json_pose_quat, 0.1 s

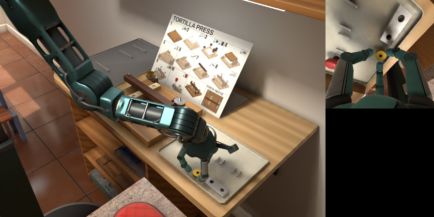R 323 -440 30, 0 1 -100, -100 8 0, 36, tips 0 -26 152, 22 13 152, -23 13 153. Base. Camera -172 -780 723, 57 55 -61, 69 -72 -1
{"arm": {"position": [0.323, -0.440, 0.030], "rotation": [0.003, -0.679, 0.734, 0.001], "gripper": 0.036, "thumb": [0.000, -0.026, 0.152], "index": [0.022, 0.013, 0.152], "middle": [-0.023, 0.013, 0.153]}, "base": [0.000, 0.000, 0.000]}

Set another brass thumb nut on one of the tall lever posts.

{"arm": {"position": [0.323, -0.441, 0.021], "rotation": [0.003, -0.679, 0.734, 0.000], "index": [0.023, 0.013, 0.153]}}
